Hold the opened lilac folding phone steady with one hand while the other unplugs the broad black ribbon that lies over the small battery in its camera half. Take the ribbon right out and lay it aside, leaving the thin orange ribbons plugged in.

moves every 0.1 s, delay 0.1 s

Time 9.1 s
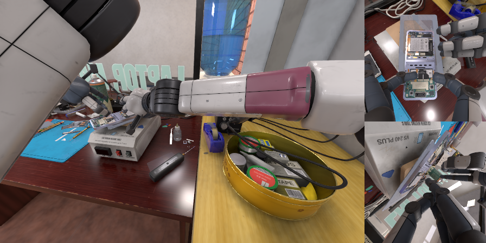C529 R458544351434535566434431470000t500523637i523509655m500531657r477509655e563512271 L437548349547581535561500420028t500523629i523397629m500478631r477397629e477488288

R488508509t500509493m500488499 L499509499
R494507506 L500506500
R498505503t500507494 L500504501
R499502501m500486499e500505502
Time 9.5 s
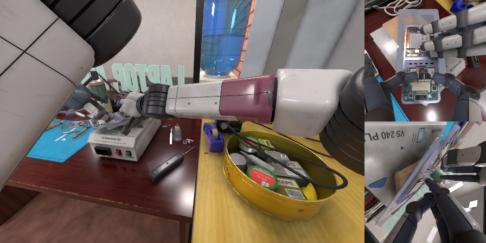C529 R453548356434536566434431472000t500524637i523509655m500532656r477509655e555514272 L436552349547580536560500420028t500523629i523397629m500478631r477397629e477489290

Rt500508493m500486499e501504501 L500500500500500499500
hold
Rt500506495m500486498
Rt500507494m500483497
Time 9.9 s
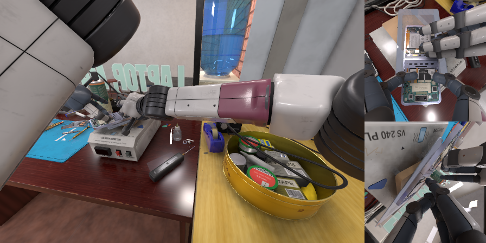C529 R453549356434536566434431472000t500524637i523509655m500532656r477509655e555516272 L436553349548580536560500420028t500523629i523397629m500478631r477397629e476489290

Rt500508494m500487498
Rt500506495
R500502500t500506494m500487499
R500506501t500508493
